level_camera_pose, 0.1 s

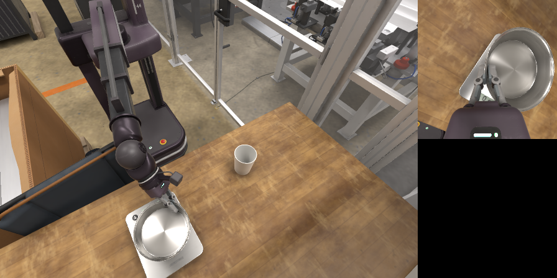R -104 608 200, 49 75 -44, -38 -27 -89, 3. Camera 1559, -1 81 58, 100 1 0
R474652300549575456462473411003

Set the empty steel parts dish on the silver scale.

R473652299547576454464469412000
